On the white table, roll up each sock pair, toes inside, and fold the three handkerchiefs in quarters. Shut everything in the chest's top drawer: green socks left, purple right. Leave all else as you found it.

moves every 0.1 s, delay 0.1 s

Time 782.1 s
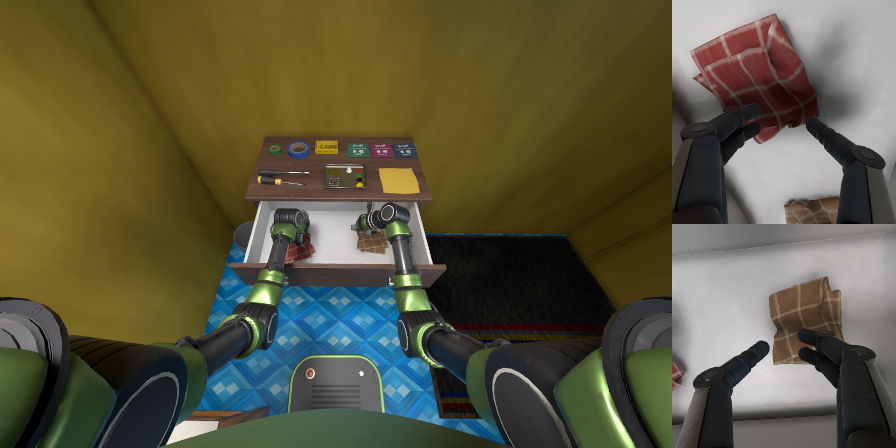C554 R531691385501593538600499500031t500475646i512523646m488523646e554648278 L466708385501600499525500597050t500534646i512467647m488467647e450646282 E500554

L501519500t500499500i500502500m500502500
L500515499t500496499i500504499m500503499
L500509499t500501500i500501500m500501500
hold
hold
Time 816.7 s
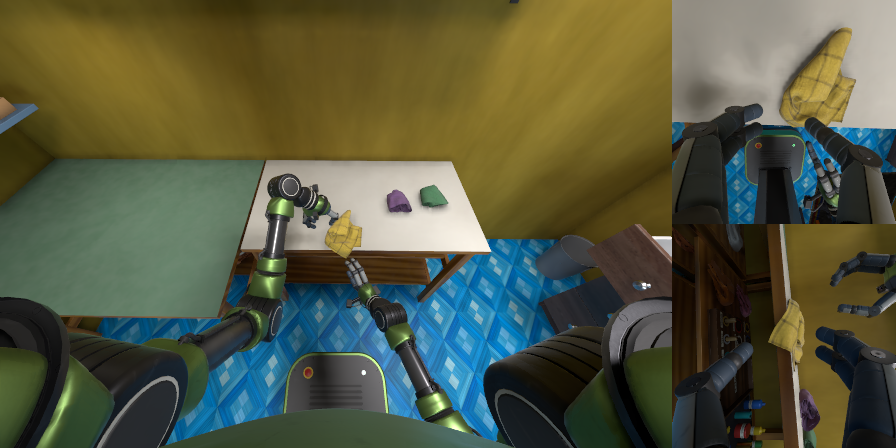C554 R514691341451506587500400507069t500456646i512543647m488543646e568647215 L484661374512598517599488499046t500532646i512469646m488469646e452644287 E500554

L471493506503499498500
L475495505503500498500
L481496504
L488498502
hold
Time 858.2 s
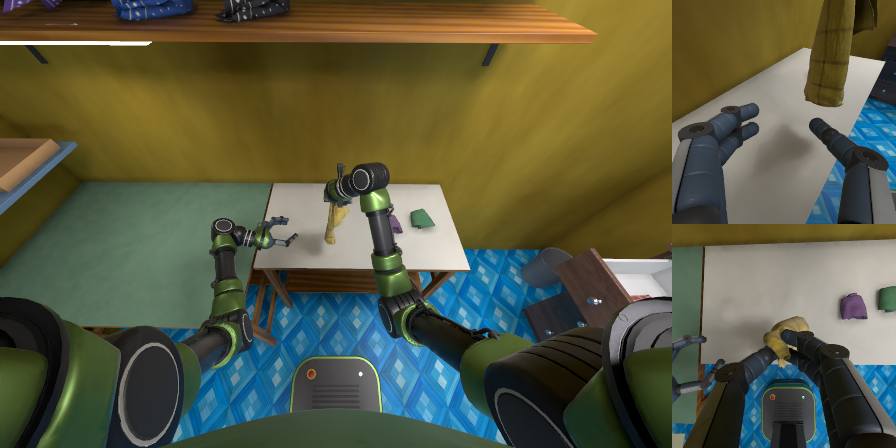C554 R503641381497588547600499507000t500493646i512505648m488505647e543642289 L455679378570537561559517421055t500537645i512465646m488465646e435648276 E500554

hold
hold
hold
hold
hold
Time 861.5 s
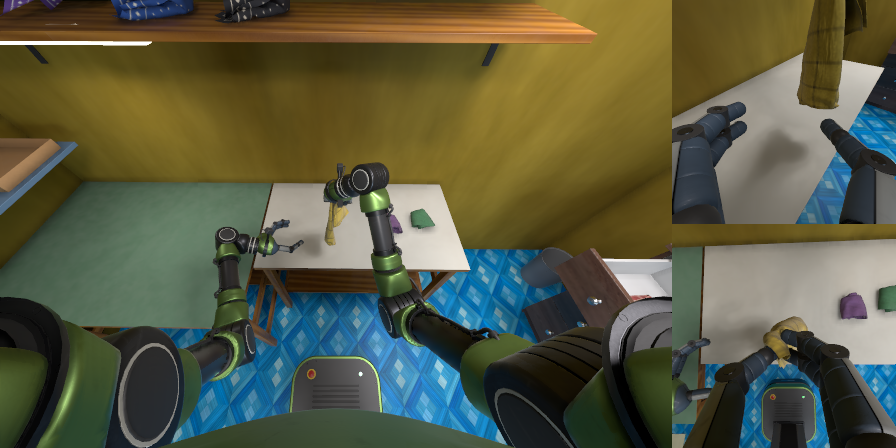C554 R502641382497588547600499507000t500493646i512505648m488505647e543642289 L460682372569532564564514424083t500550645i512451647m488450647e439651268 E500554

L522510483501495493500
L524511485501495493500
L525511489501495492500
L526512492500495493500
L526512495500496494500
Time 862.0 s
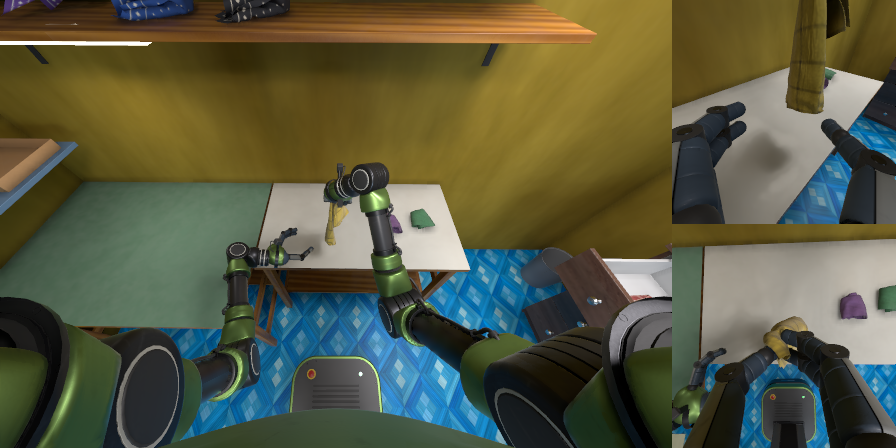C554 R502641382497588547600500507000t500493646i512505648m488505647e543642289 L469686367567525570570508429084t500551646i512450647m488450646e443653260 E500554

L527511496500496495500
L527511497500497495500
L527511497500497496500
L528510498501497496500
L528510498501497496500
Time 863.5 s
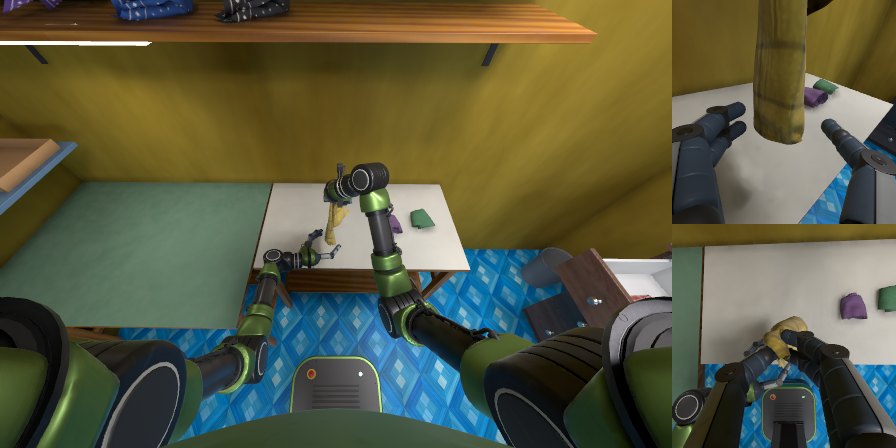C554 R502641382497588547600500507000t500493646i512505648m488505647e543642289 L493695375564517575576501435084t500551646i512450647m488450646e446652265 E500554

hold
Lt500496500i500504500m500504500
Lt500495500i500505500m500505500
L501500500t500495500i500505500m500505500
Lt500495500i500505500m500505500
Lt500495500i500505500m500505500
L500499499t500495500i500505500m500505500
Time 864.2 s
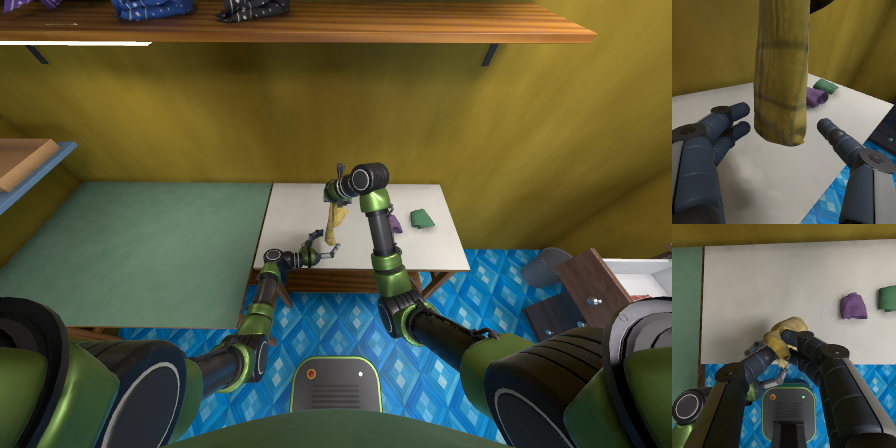C554 R502641382497588547600500507000t500493646i512505648m488505647e543642289 L493695375564518575576501435071t500545646i512456646m488456646e446652265 E500554

Lt500495500i500505500m500505500
Lt500495500i500505500m500505500
Lt500495500i500505500m500505500
Lt500495500i500505500m500505500
Lt500495500i500505500m500505500
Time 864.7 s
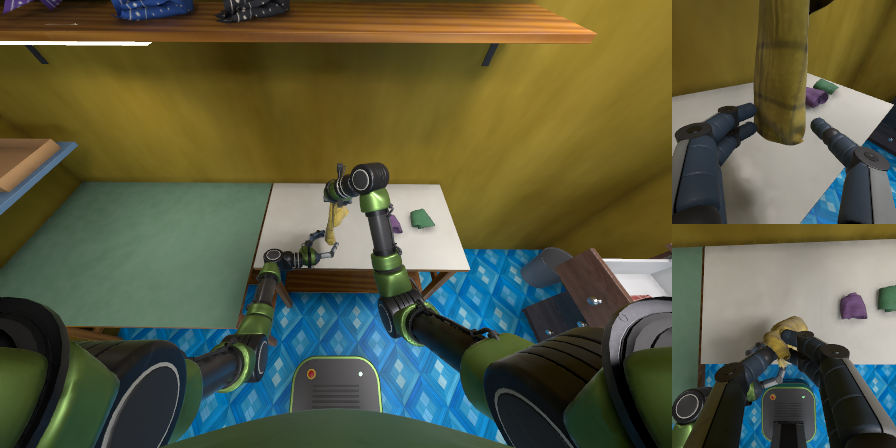C554 R502641382497588547600500507000t500493646i512505648m488505647e543642289 L493695375564518575576501435057t500537646i512463647m488463646e446652265 E500554

Lt500495500i500505500m500505500
Lt500495500i500505500m500505500
Lt500495500i500505500m500505500
Lt500495500i500505500m500505500
Lt500495500i500505500m500505500
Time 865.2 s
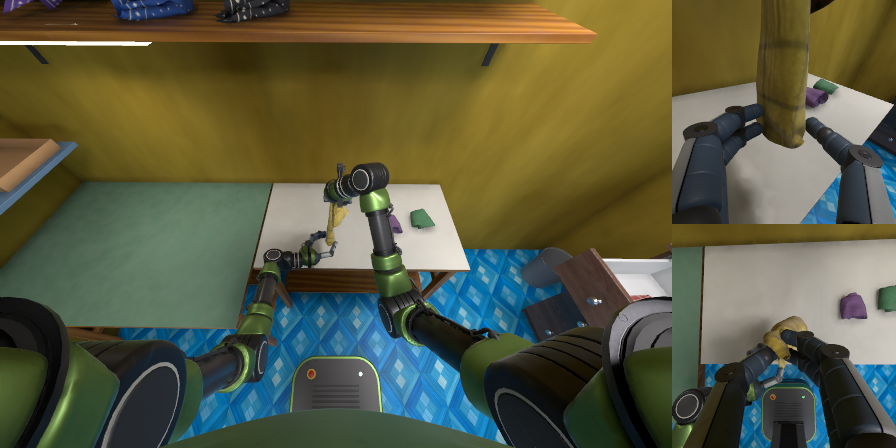C554 R502641382497588547600500507000t500493646i512505648m488505647e543642289 L493695375564518575576501435043t500530646i512470647m488470647e446652265 E500554

Lt500495500i500505500m500505500
Lt500495500i500505500m500505500
Lt500495500i500505500m500505500
Lt500495500i500505500m500505500
Lt500495500i500505500m500505500
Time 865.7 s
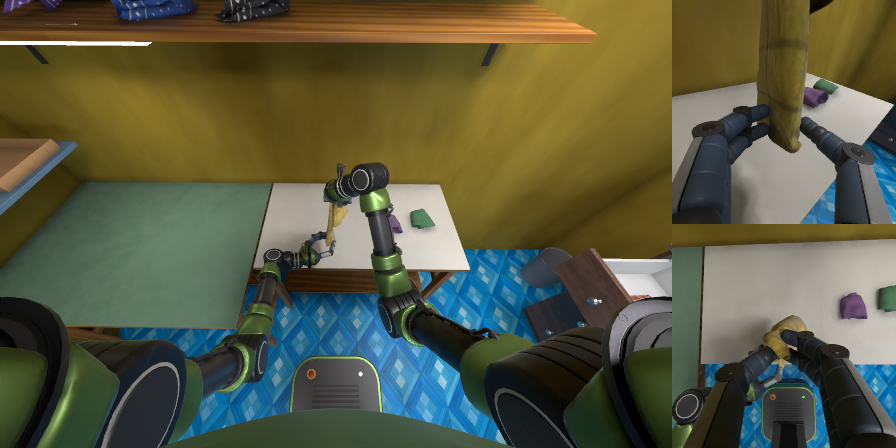C554 R502641382497588547600500507000t500493646i512505648m488505647e543642289 L493695375564518575576501435028t500522646i512478647m488478647e446652265 E500554

Lt500495500i500505500m500505500
Lt500495500i500505500m500505500
Lt500495500i500505500m500505500
Lt500495500i500505500m500505500
Lt500495500i500505500m500505500
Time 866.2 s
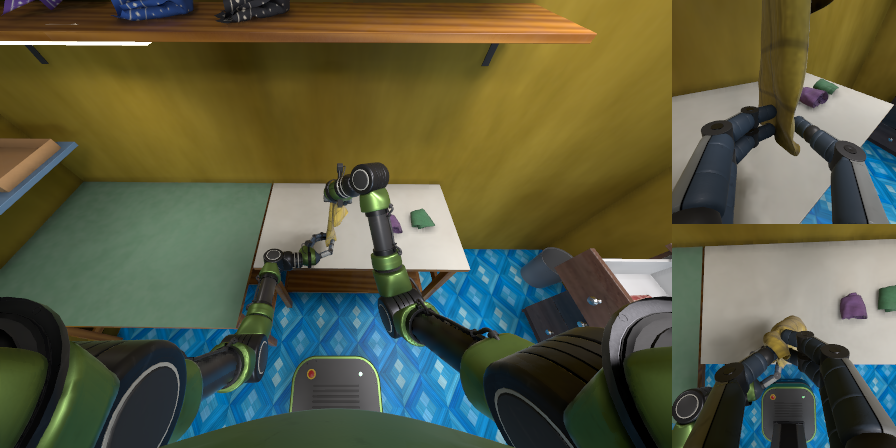C554 R502641382497588547600500507000t500493646i512505648m488505647e543642289 L493695375564518575576501435013t500515646i512485647m488485647e446652265 E500554

Lt500495500i500505500m500505500
Lt500495500i500505500m500505500
Lt500495500i500505500m500505500
Lt500495500i500505500m500505500
Lt500495500i500505500m500505500
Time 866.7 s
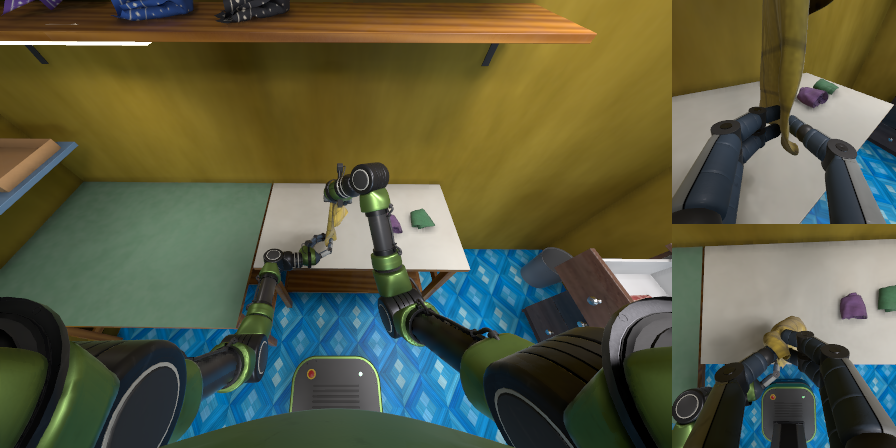C554 R502641382497588547600500507000t500493646i512505648m488505647e543642289 L493695375564518575576501435000t500508646i512492647m488491647e446652265 E500554

Lt500494499i500506499m500506499
Lt500498499i500507499m500507499
Lt500495498i500504498m500505498
Lt500490496i500507497m500508497
Lt500485493i500510495m500510495
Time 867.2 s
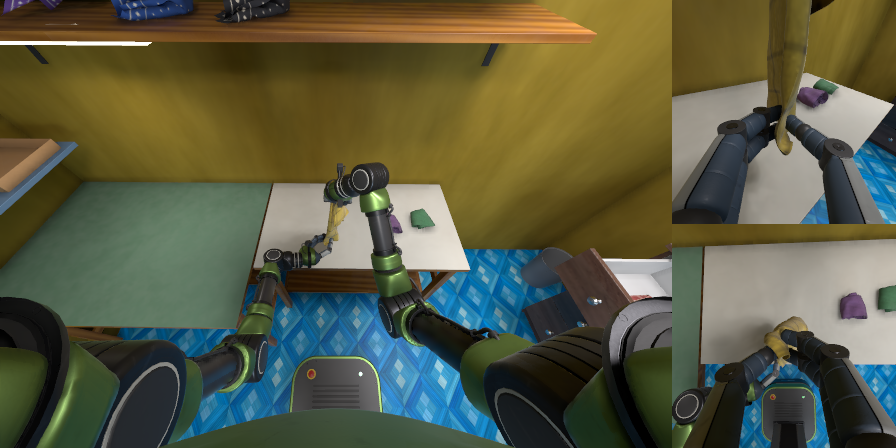C554 R502641382497588547600500507000t500493646i512505648m488505647e543642289 L493695375564518575576501435000t500508647i512494648m488493648e446652265 E500554

Lt500485493i500511495m500511495
hold
hold
hold
L501499499
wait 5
L501500500
hold
hold
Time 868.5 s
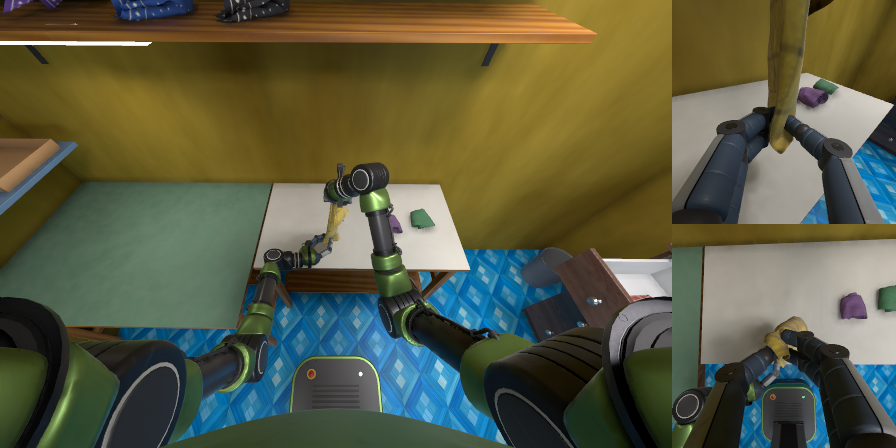C554 R502641382497588547600500507000t500493646i512505648m488505647e543642289 L493695375564518575576501435000t500507647i512494648m488493648e446652265 E500554

hold
hold
hold
hold
hold
L501499500
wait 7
L500499500
hold
hold
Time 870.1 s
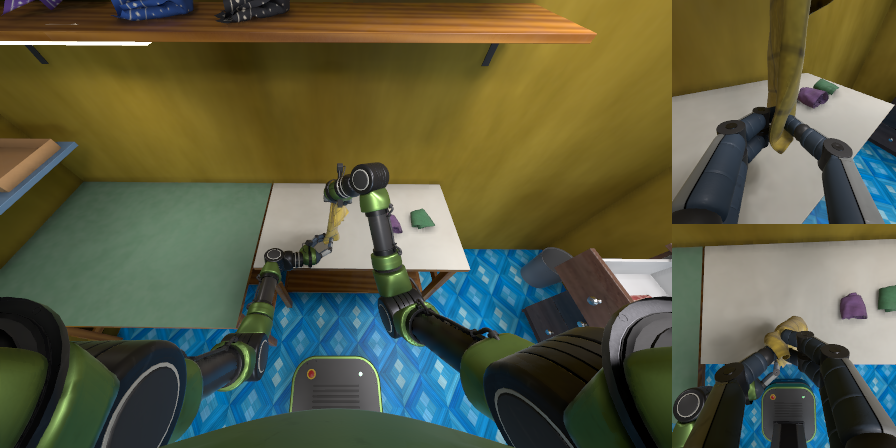C554 R502641382497588547600500507000t500493646i512505648m488505647e543642289 L494695376564518575576501435000t500507647i512494648m488493648e446652266 E500554

L501499499
L501499499
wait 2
R503501497500498500500 L499499498500501502500
R507503496501496499500 L496499497499502504500
R512506493502492497500 L493498495498503508500
R516509491504489496500 L491498493496504511500
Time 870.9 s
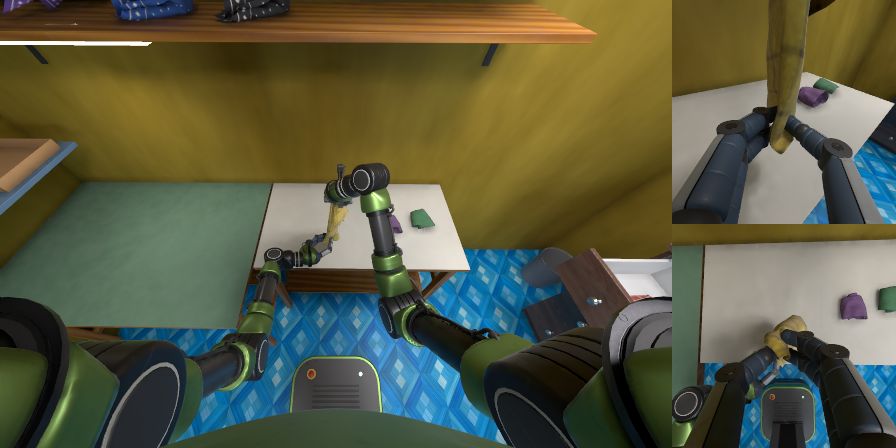C554 R503642381496588547600499510000t500493646i512505648m488505647e544643288 L493695375565520574575502434000t500507647i512494648m488493648e446652265 E500554

R518512488504487496500 L490497492496505513500
R519514487504486495500 L489497491495506514500
R520515487505485495500 L489497491495506515500
R520516487505484495500 L489498491495506515500
R520517487505484495500 L489498492495506516500
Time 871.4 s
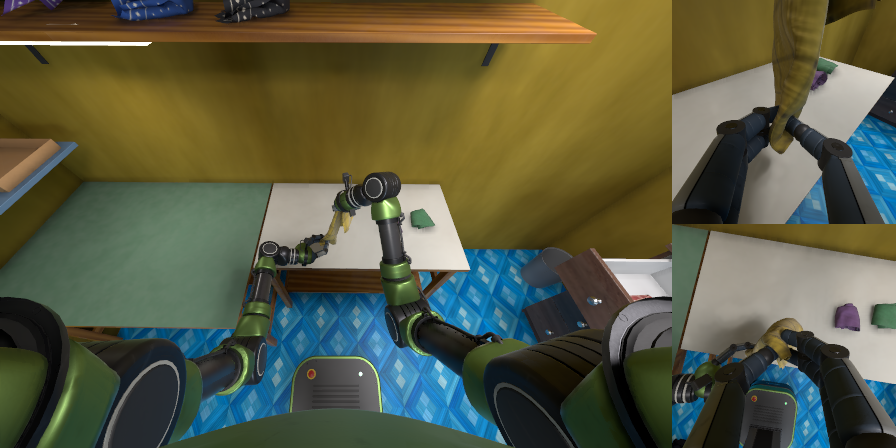C554 R511648377492585552595491530000t500493646i512505648m488505647e549646282 L488695372565538566568512427000t500506647i512494648m488493648e445652263 E500554

R519518486504484495500 L489498492496506516500
R518519486504485495500 L490497492496506516500
R517519486504485495500 L491497491495507515500
R517520487505485495500 L492498491495507515500
R516520487505484495500 L493498491495506515500
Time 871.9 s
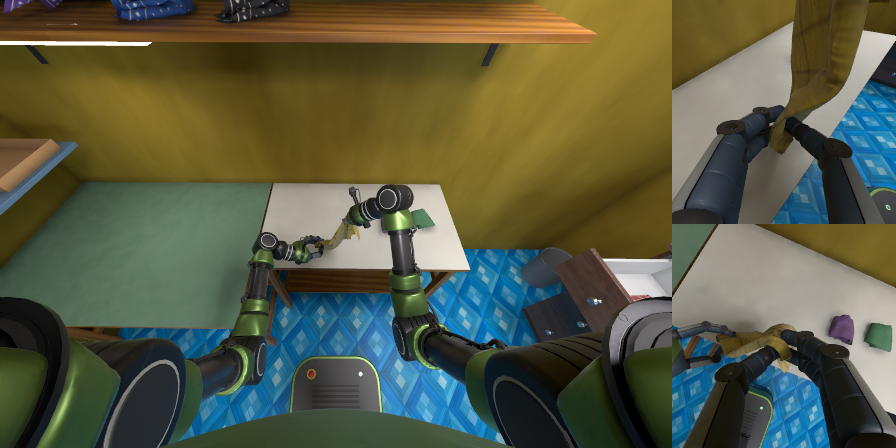C554 R518655372486582555586482548000t500493646i512505648m488505647e553649275 L484695369560555558557520421000t500506646i512494648m488493648e445652264 E500554

R515521487505484495500 L494498491496506516500
R515521486505485496500 L495498490498505516500
R514522486506485496500 L495499490499505516500
R514523486507485497500 L495499490501504516500
R514525486507485497500 L495500490501504517500
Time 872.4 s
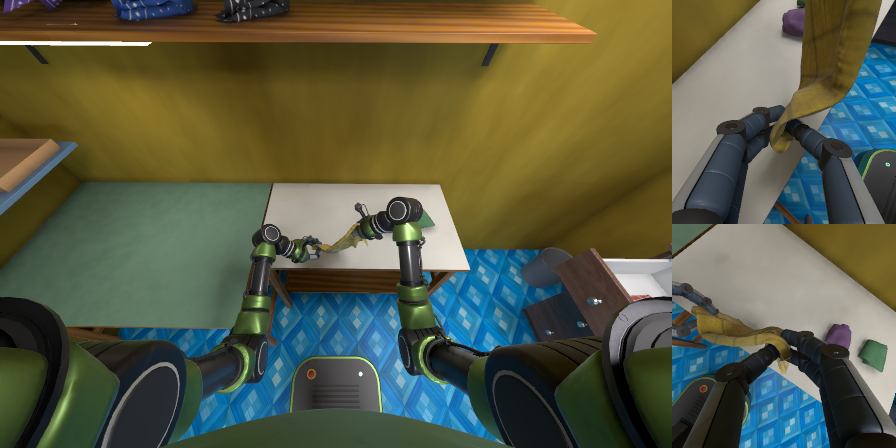C554 R524663367479579557574474562000t500493646i512505648m488505647e555651267 L482695365552568552547528416000t500506646i512494648m488493648e446652264 E500554

R514526486507485498500 L496500489502504517500
R513527486507485498500 L496500490502504517500
R513528487507485498500 L496500490502504516500
R512528487506485498500 L496501490502504516500
R511529487506486498500 L497502490501504516500
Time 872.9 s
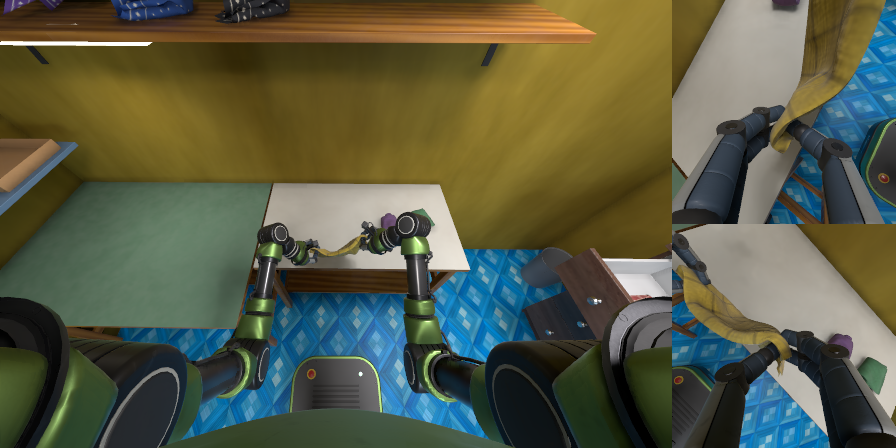C554 R529674363469574560558465574000t500493646i512505647m488505647e557653259 L480695362538577551534540415000t500506646i512494648m488493648e447652262 E500554

R510529487506486498500 L497502490501504516500
R510529487507486498500 L498502490501504515500
R509528488506487498500 L498502491502504515500
R508527488506488498500 L499502492502503514500
R506522490505490498500 L499502493502503511500
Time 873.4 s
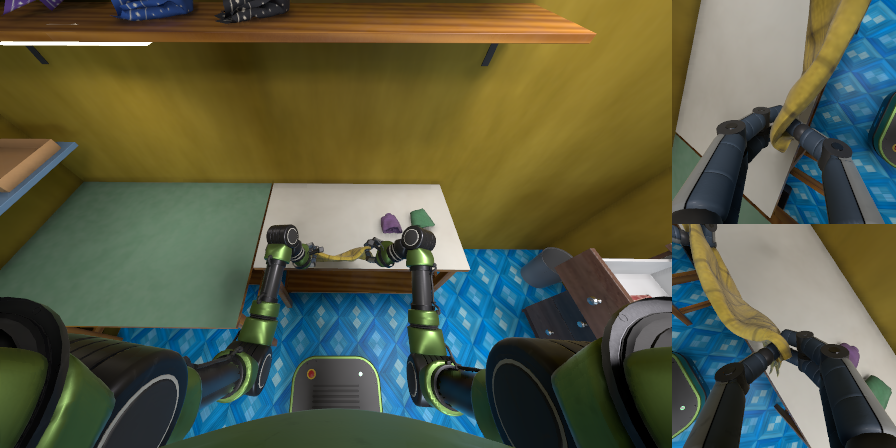C554 R533686358459570559542457580000t500493646i512505647m488505647e557653254 L478696358523583551520547414000t500506646i512494648m488493648e449653260 E500554

R504517492504492498500 L500501494501502508500
hold
R501504497
L499499499500500501500
R500500499
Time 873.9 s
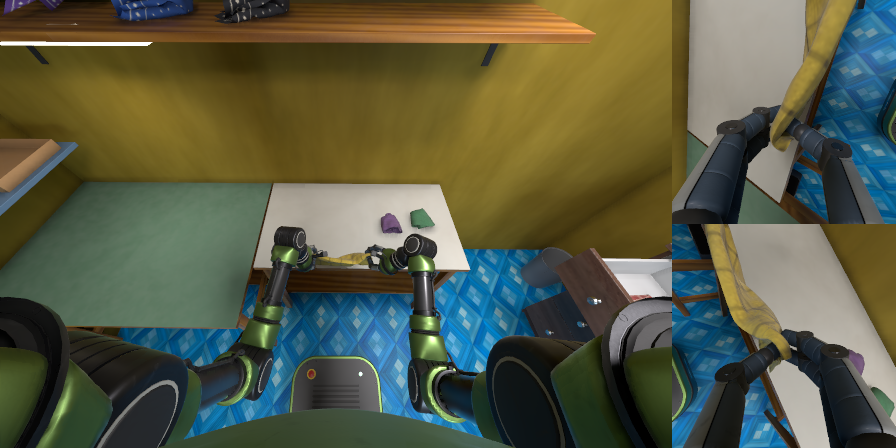C554 R534691356455568558535453581000t500493646i512505647m488505647e557654252 L478697357517584552514550414000t500506646i512494648m488493648e449653259 E500554

hold
hold
hold
hold
R499499500 L500500499
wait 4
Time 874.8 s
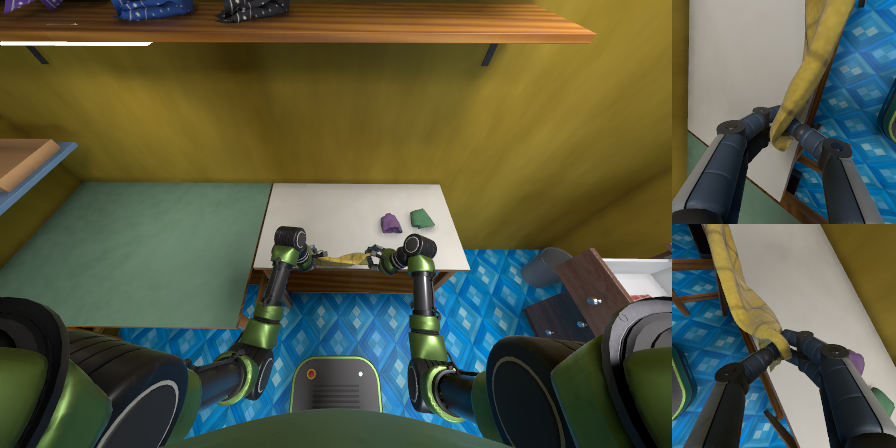C554 R534691356455568558534453581000t500493646i512505647m488505647e557653252 L478697357517584551514550414000t500506646i512494648m488493648e449653259 E500554

R501502498 L500502498
R503504496501499498500 L500505496
R504507495501499497500 L499507495
R504507494501499496500 L499508494
R504508494501500496500 L499508494
R503508495501500496500 L499508495501500501500
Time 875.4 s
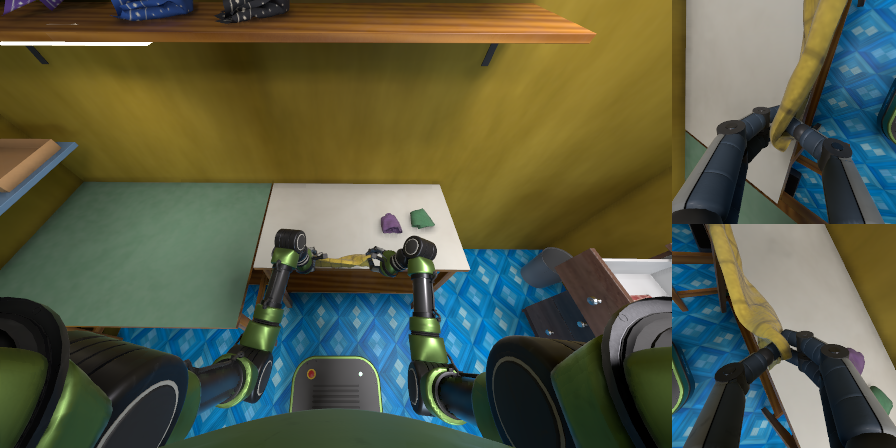C554 R535694355457569558532451581000t500493646i512505647m488505647e557654251 L478700355516584551514550414000t500506646i512494648m488493648e449653257 E500554

R502506496
hold
L500501498500500500500
hold
hold
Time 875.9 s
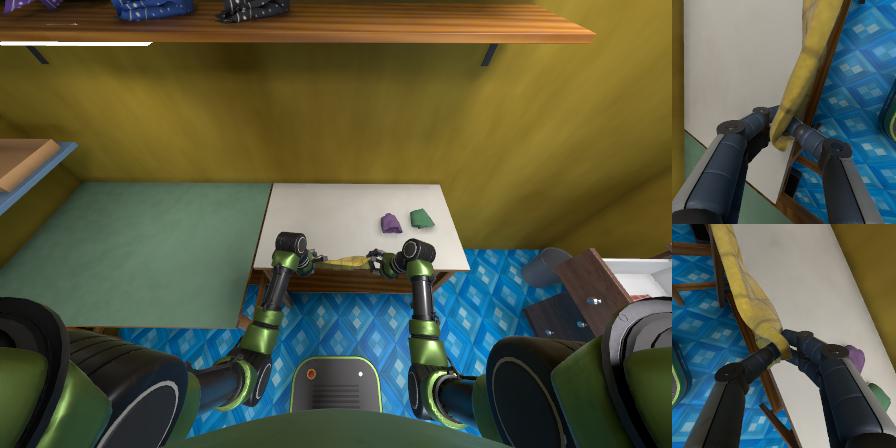C554 R536696354459570559531450581000t500493646i512505647m488505647e557654249 L478701355516584552514550415000t500506646i512494648m488493648e448653256 E500554

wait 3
R500499499
hold
hold
R500502499 L500502499
R500509499e500509501 L500509499e500509501
R500518499e500518501 L500518499e500518501
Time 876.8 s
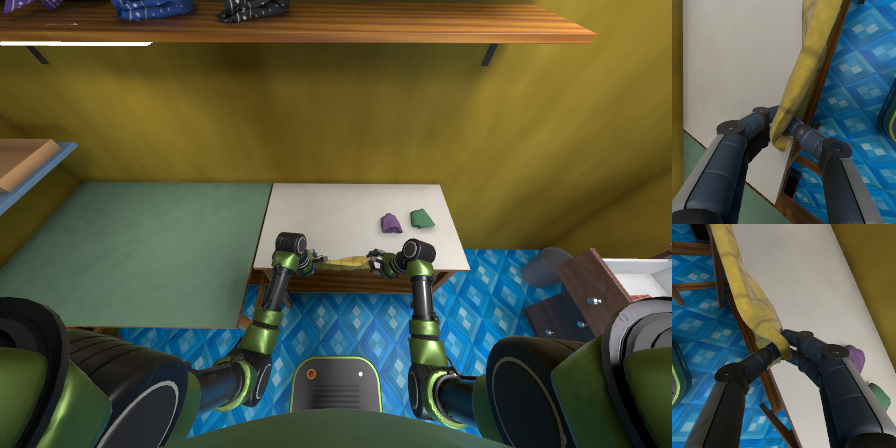C554 R536696354459570559531450581000t500493646i512505647m488505647e557654249 L478702355516584552514550415000t500506646i512494648m488493648e448653256 E500554

R500525499e500526501 L499525499e500526501
R500526499e500528501 L499526500e500528501
R500521499e500524501 L500521500e500524501
R500513499
L500505499
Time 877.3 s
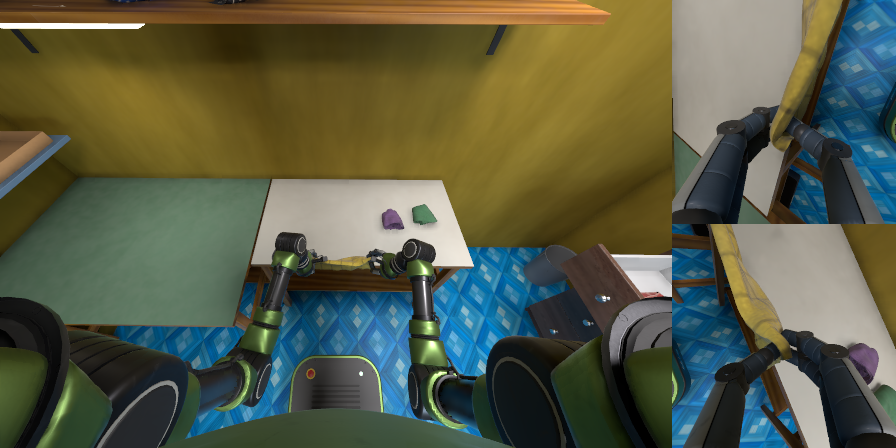C554 R536696354459570559531450581000t500493646i512505647m488505647e557654249 L478701355516584552514550415000t500506646i512494648m488493648e448653256 E500554

hold
hold
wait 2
R500501500 L500501499
R500503500499501500500 L500503499499500501500
R500507500498501499500 L500507500498500501500
